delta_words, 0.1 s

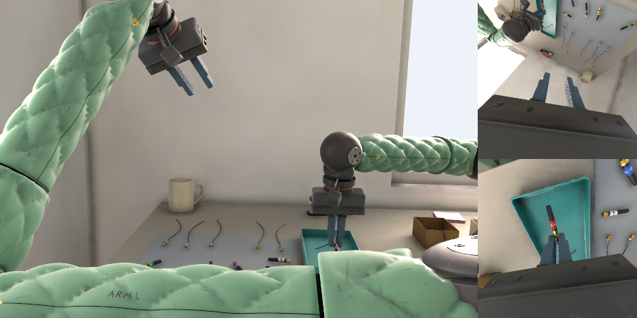R 222 367 1009, 1 100 9, -100 0 8, 7. L -76 19 891, 40 68 61, -91 37 19, 30. Camera 1202, 0 18 98, 100 -1 0

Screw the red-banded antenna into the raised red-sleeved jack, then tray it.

R left 2 down 8 near 1 tipaway 0 close 7 L right 0 tipaway 0
